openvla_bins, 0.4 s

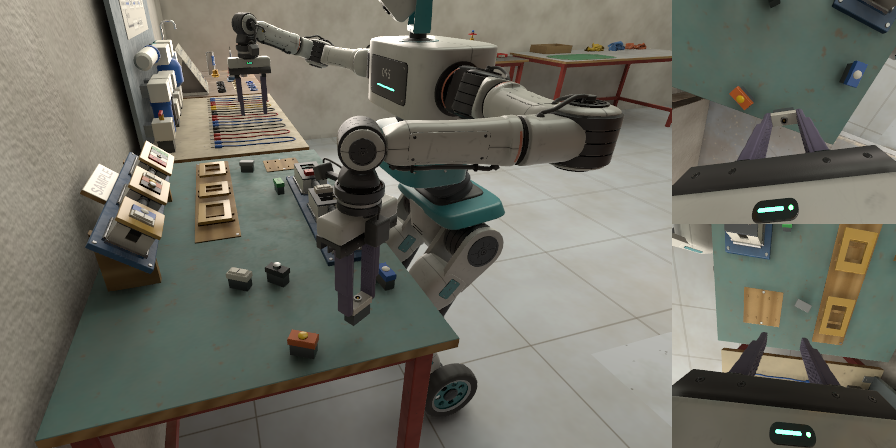R -273 -377 1338, 1 87 49, -96 14 -24, 62. L 34 121 652, 1 87 49, 68 -36 63, 45. Base. Camera 508, -1 -87 -49

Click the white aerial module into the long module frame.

128 128 128 128 128 128 123 114 68 182 129 142 136 70 128 128 128
